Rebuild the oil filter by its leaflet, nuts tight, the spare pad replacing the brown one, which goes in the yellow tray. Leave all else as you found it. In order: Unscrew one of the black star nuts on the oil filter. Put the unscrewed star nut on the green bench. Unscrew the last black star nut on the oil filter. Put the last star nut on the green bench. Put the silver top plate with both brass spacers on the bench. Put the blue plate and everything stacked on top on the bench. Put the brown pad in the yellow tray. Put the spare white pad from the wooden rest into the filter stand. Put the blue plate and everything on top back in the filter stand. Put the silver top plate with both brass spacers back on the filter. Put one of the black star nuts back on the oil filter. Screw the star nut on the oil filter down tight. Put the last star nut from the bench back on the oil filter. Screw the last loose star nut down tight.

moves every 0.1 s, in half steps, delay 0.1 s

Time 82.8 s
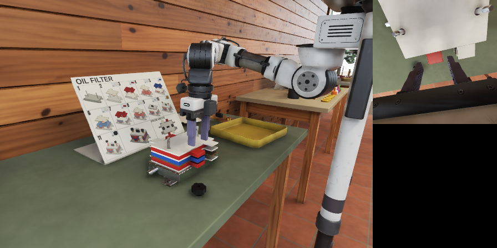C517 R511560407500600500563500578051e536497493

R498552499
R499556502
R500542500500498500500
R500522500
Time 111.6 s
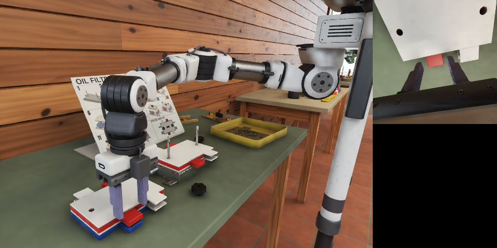C517 R474578353500600500563500578050e512508434

R500532500
R500514500
hold
hold
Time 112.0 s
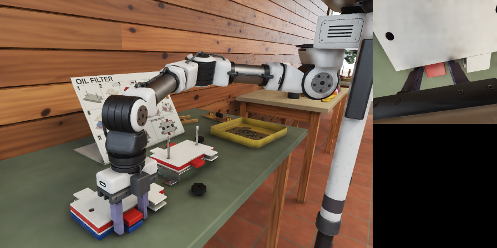C517 R474585353500600500563500578050e512511433

R500500500500500500476
hold
hold
hold
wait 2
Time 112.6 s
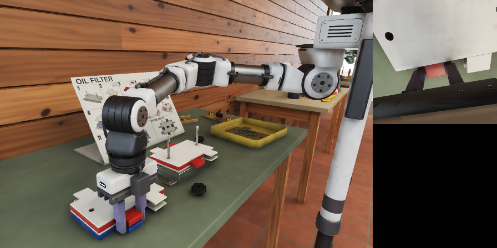C517 R474585353500600500563500578036e512511433

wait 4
R500498500
R500488500
R500474500
R499458502
R500450500
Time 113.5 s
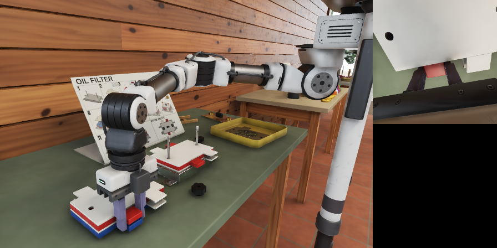C517 R474583353501600499563500578036e512510434

R500464500
hold
hold
hold
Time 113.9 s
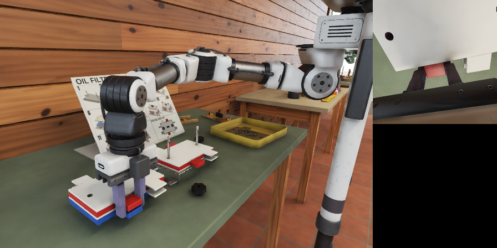C517 R474577353501600499563500578036e512508434

R500496500503500503500
R500494500
R501482502
R503468505e503480505
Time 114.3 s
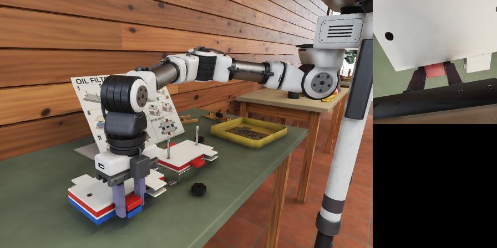C517 R474576353500600500563500578036e512507434

R509452513e504468514
R514440523e507462527
R525432536e509458540
R533430547e514456554
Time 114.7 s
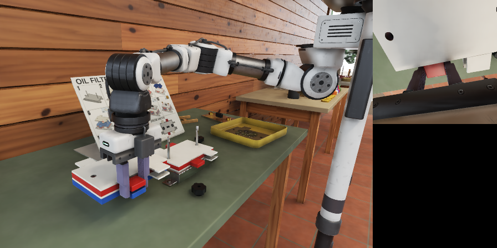C517 R476566356500600500563501577036e513502438

R538432557e517456563
R542438564e522456569
R545446567502500499500e527458572
R549450570e529466573
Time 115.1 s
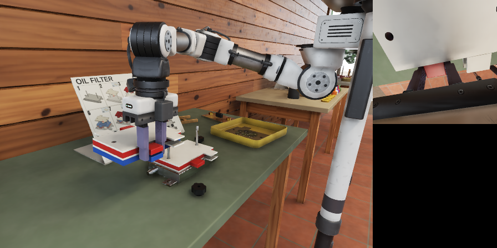C517 R485552369499600499563501577036e517493451

R550456574
R551462577e528502579
R551470577
R552478579
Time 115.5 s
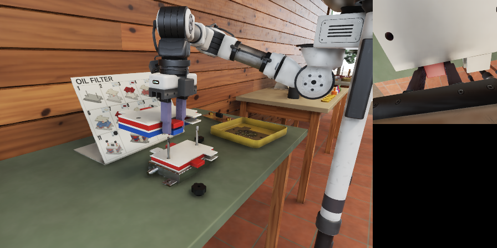C517 R496543385499600499563501577036e523489468

R551488577
R547498569
R540512557
R531524546
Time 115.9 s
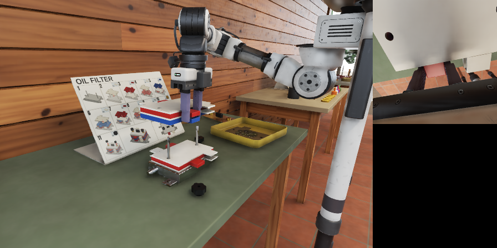C517 R506541400499600499563501577036e532490484

R520534533e520514531
R513540520e511514520
R507540510e504512509
R503534505e499512504
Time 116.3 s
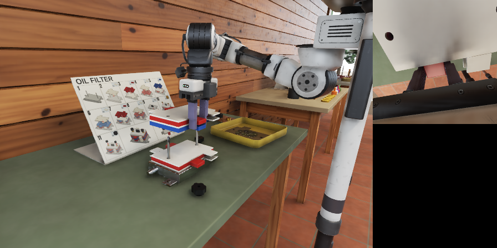C517 R510549406500600499563501578036e536493492

R501524502e498510501
R499514502502500501500e498504499
R500510500e497502497
R500508500e498502499
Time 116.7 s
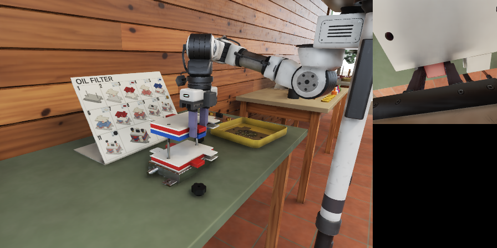C517 R511555407500600500563500578036e536496493

R500508500e499498498
R500508500
R500504500
hold
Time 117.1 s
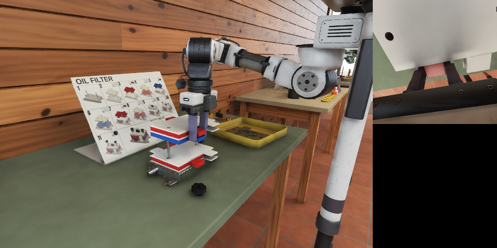C517 R511557406500600500563500578036e536497493

hold
R500508500
R500520500
R499526502
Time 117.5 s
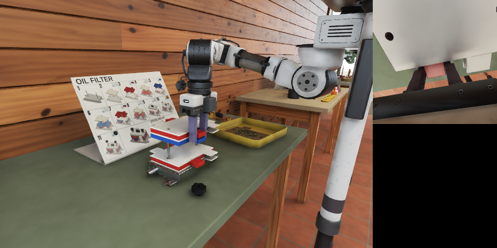C517 R511558406500600500563500578036e536497493

R499528502
R500530500
R500530500
R500536500
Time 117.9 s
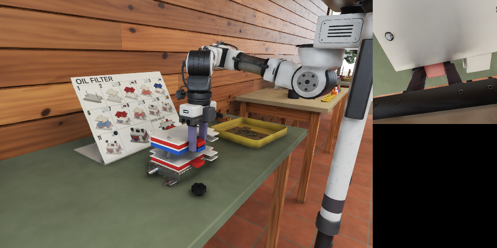C517 R511565406500600500563500578036e535501493

R500538500
R500526500e495506495
R500510500502500501515e498498499
R499502502e499496498
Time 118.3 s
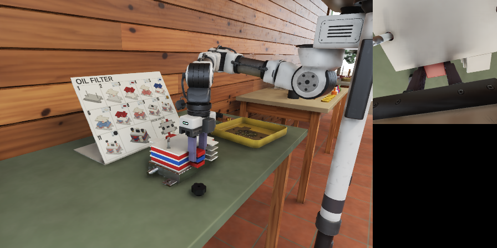C517 R511572406500600500563500578036e534505493

Re500496500
hold
R500498500500500500500
hold
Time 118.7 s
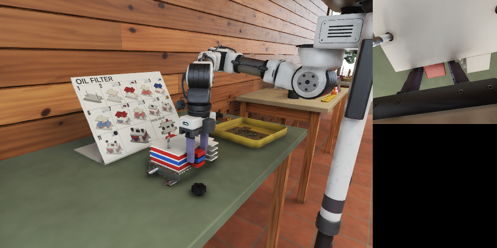C517 R511572407500600500563500578051e534504493

R500500500
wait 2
R500468500
R499436502500500500508
R502428521500506500500
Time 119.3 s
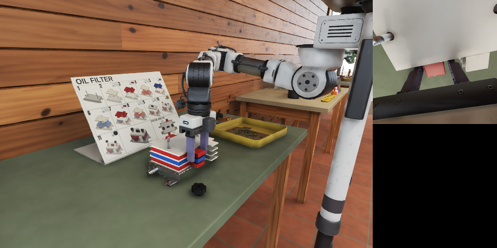C517 R510570407500600500563500578051e534503493

R501438548500516500500e542468535
R502454582500526500500e569474559
R504468609500534500500e590484571
R507484623501540498500e603498577
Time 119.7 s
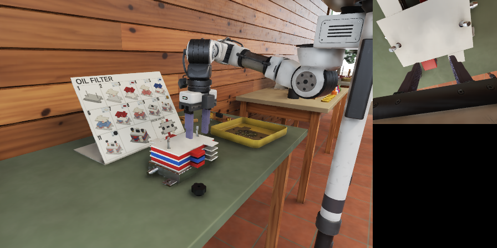C517 R511556417499600500571500570059e543497500

R508494625501542498500e606504567
R512500626500540500500e610508558
R514504627500540500500e614508551
R518508626500542500500
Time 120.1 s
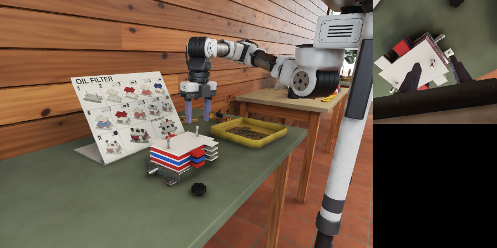C517 R513554443500600500589500546059e567497516

R518510626502542499500
R521512624502540499500
R523514623500540500500e598510513
R528514622500542500500
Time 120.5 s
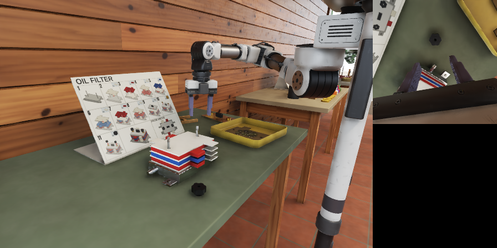C517 R517556471500600500599500516059e590500523

R530514623502542501500
R532516621502540501500
R534518622502540501500e570508495
R537518621501540498500e564504493
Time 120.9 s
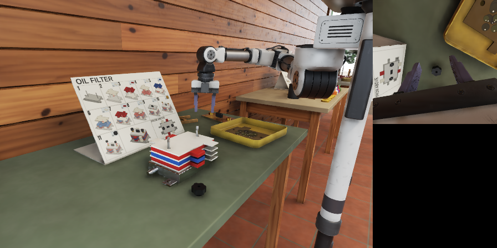C517 R524559497500600499599500485059e610504524

R539518619501540498500e554508492
R541520618502540501500e550512491
R544520616502542501500e544512492
R546520615502542501500e538512492
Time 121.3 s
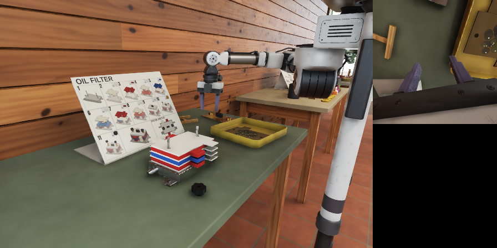C517 R532564523500600499590500456059e622506522

R549522614502540501500e529514494
R551522612500538500500e520510495
R551520608500538500500
R541516589502532501500
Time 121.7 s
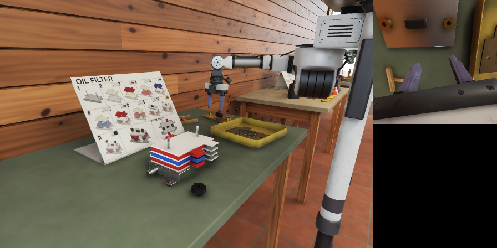C517 R543568548500600499573499431059e629508521

R532514563502522501500
R517508534502512501500
hold
hold
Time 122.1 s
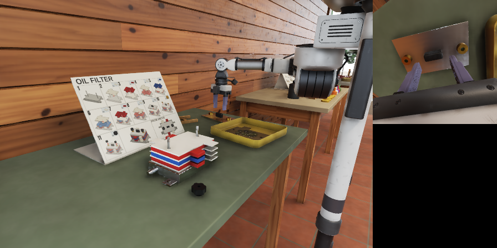C517 R550572562500600499559500419059e630511520

hold
hold
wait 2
R498500501
hold
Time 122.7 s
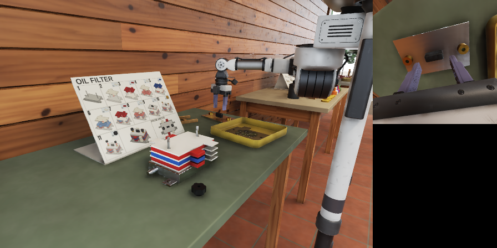C517 R550571562500600500559500419059e630511520

hold
hold
R500520500501500498500
R500540500e498512501
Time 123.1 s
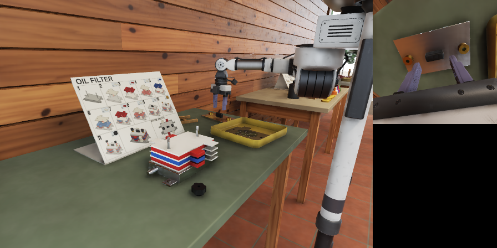C517 R550572562500600500559500419059e630511520

R500548500
R502542501
R500526500
R500512500
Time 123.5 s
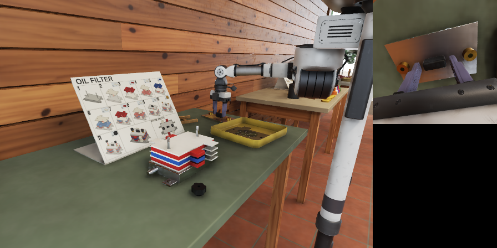C517 R550581562500600500559500419059e629515521

R500504500
hold
R500500500500500500475
hold
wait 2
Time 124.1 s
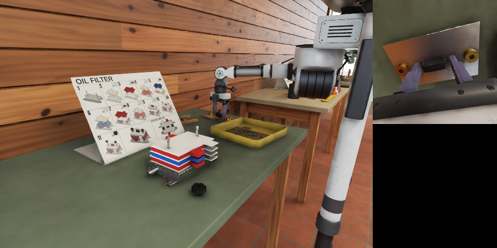C517 R550582562500600500559500419059e629516521

hold
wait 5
R500498500
R500488500
R500474500
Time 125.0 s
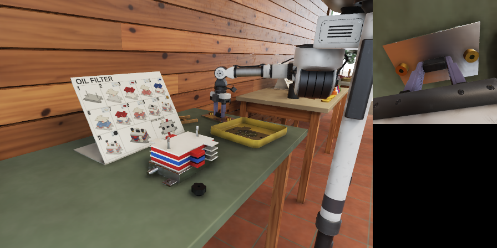C517 R550582562500600500559500419044e629516521

R500456500
R500448500e501470498
R500460500
hold
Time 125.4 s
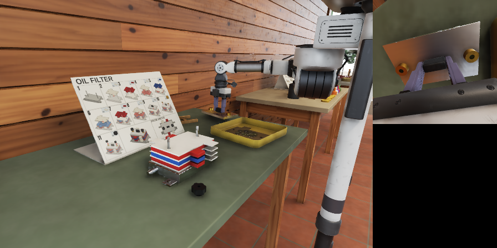C517 R550574562500600500559500419044e630512521

R500494500
hold
R499492498
R497484487500496500500
R493476475500490500500
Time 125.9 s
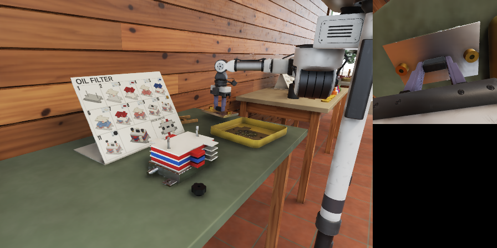C517 R550573562500600500559500419044e629511521

R487470459500484500500
R479466442500480500500
R475464426500474500500e503478497
R472462415500470500500e499476498
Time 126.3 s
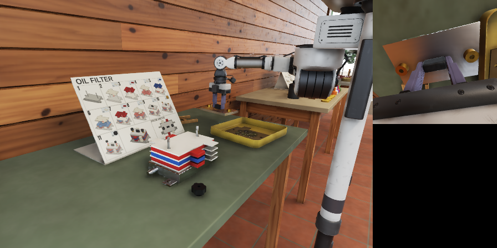C517 R547568554500600500568500426044e630509520

R469462410500468500500e492478500
R467464410498466499500e485482502
R467466410498466499500e482484503
R470466408500466500500e476482504
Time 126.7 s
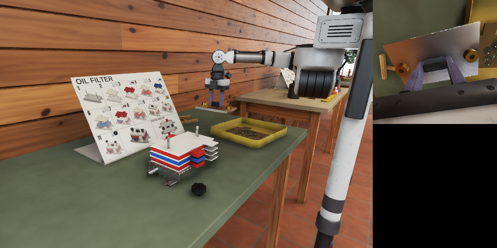C517 R540561535500600500583500444044e629504520

R468468406500466500500e474482505
R468468408498466499500e463482506
R468470408498466499500e459484507
R468470408500466500500e457482506
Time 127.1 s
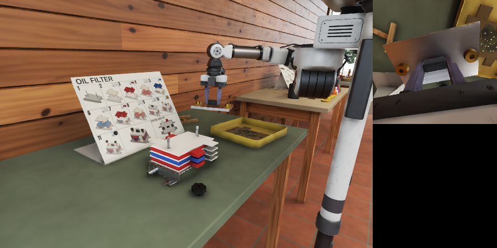C517 R534554515500600500595500467044e623501521

R468472408500466500500e448484506
R468472408500466500500e443484505
R468472408500466500500e437482503
R468474406500464500500e431484501
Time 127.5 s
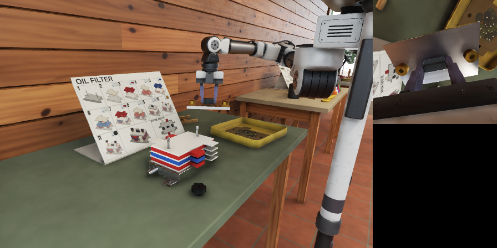C517 R526549495500600501600500493044e612497522

R468474406500464500500e428484498
R468476406498466499500e423482493
R468478408498466499500e420484490
R468478406499466502500e414482482
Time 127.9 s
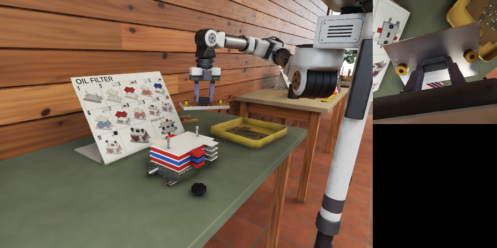C517 R519544475501600500598499519044e595494522

R468480406499466502500e413482477
R468482406500466500500e410484472
R468484406500464500500e408488466
R467488405500464500500e408490459
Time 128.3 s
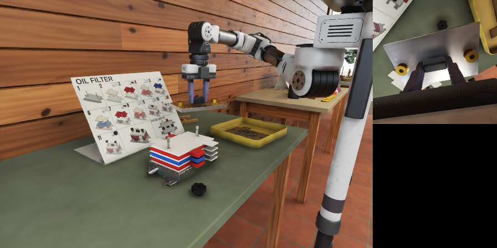C517 R512541455500600500590499544044e576490517

R468492408500466500500e413492457
R469496410499468502500e419494454
R473504418499470502500e428498455
R476512431500474500500e439504460
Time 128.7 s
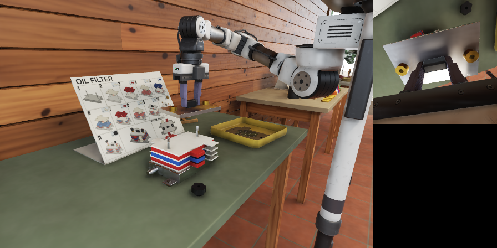C517 R505540435500600501575499566044e557489508

R483522449498480499500e454512470
R489528466498488499500e470514481
R495530482500494500500e482514491
R498528493e490514497
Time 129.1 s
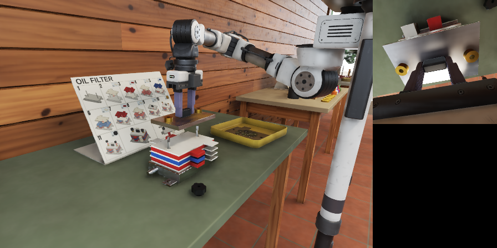C517 R501545423501600500564500577044e546491500

R501522498e496510501
R501514498e499508504
R500508500e499504502
R500504500e501502502
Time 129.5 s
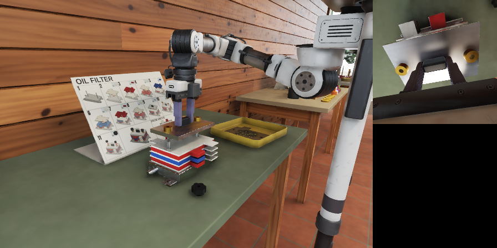C517 R501551422500600500564500577044e544494500

R502504501e501502502
R502506501e501502502
Re501500502
R500498500
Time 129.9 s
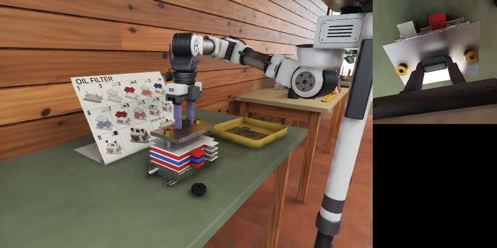C517 R501553422500600500564500577044e544495500

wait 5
R502494501
hold
hold
hold
R500508500
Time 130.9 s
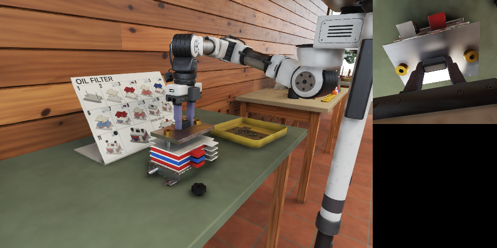C517 R501553422501600500564500577044e544495500

R500520500
R500528500
R502528501
R502528501
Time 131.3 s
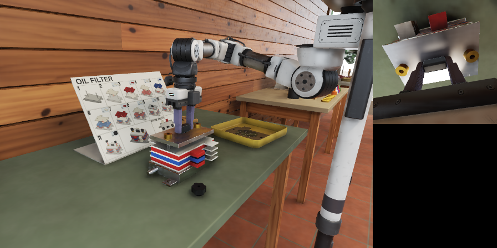C517 R501556422499600499564501577044e544497501

R500528500505500495515
hold
hold
hold
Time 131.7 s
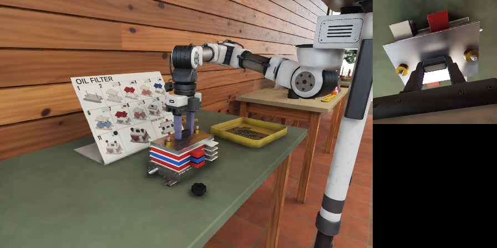C517 R501561422500600500564500577044e543499501

hold
hold
hold
hold
R500470500
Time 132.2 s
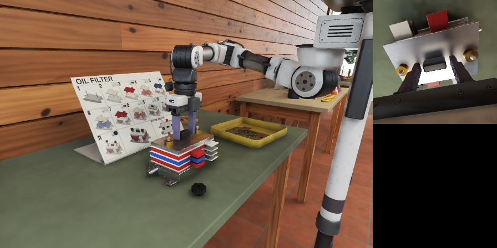C517 R501561422500600500564500577059e543498501

R501440502500496500491e511468499
R506430516500484500500e523468508
R511440534500466500500e531486521
R519466564500440500500e548516543
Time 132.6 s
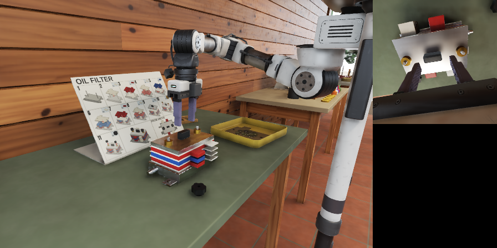C517 R502549424500600500557500582059e546494501

R527494589501414498500e567536558
R533522605501400498500e580560564
R532542609500396500500e587570560
R532556607502398501500e590572550
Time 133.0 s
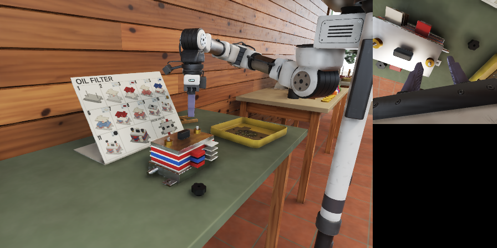C517 R508549444500600499496501600050e559501513

R531564604502400499500e594570543
R529570597502404499500
R527572589502414501500
R521564566500434500500e567542513
